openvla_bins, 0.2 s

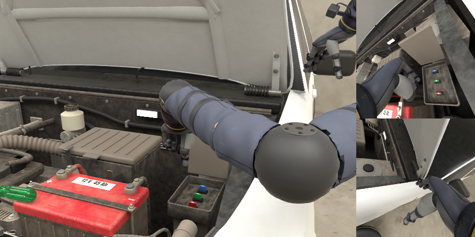R 420 -137 953, 1 95 31, -40 -28 87, 96, tips 15 -12 123, 21 106 124, 4 106 125, -13 107 122, -28 104 102. L 15 109 813, 0 94 33, -2 33 -94, 0, tips 21 -44 80, 17 -48 125, 6 -44 74, -10 -40 66, -22 -39 59. Camera 1267, -1 -95 -31

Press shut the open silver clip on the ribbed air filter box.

128 128 128 128 128 128 255 128 128 128 128 128 128 128 128 128 128 128 128 128 128 128 97 109 129 132 83 118 0 128 128 128 128 128 128 128 128 128 128 128 128 128 128 128
